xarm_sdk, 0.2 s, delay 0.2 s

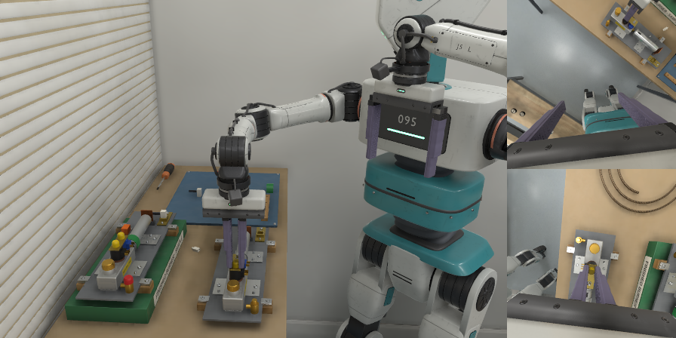R 569 -127 97, 0 0 -100, 72 -70 0, 15. L 291 78 324, 0 0 -100, 0 -100 0, 128. Base. Camera 1098 562 664, -60 -71 -37, -76 65 0
right.set_servo_cartesian([568.5, -127.2, 97.0, -179.9, -0.2, 45.7])
right.set_gripper_position(99)
left.set_servo_cartesian([291.3, 77.9, 324.1, 180.0, 0.0, 0.0])
left.set_gripper_position(850)
base.move(0.0, 0.0, 0.0)

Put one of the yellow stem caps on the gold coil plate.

right.set_servo_cartesian([568.5, -127.3, 99.0, -179.9, -0.2, 45.7])
right.set_gripper_position(178)
left.set_servo_cartesian([290.8, 77.9, 323.9, 180.0, 0.0, 0.0])
